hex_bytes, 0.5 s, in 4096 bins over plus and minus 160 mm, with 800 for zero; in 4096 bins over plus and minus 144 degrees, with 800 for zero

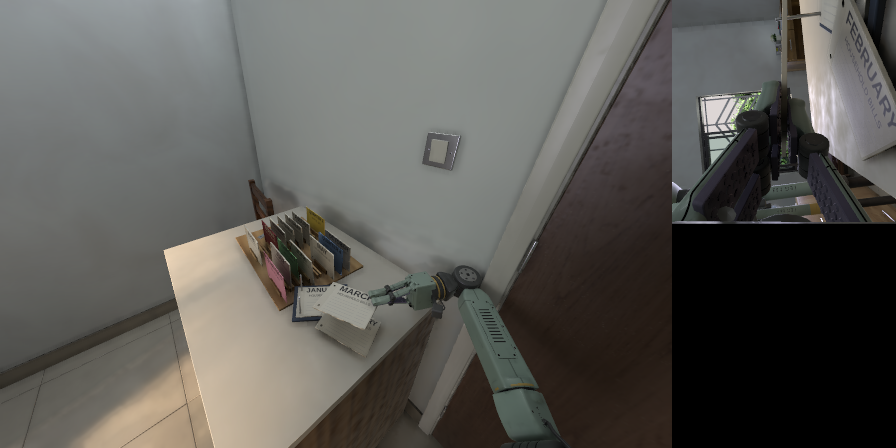R 106 463 405, -98 8 -17, 9 99 -6, 3. Base. Camera 552, 0 50 86, 100 0 0

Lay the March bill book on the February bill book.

80C8BA8147F780080CFFF800800800
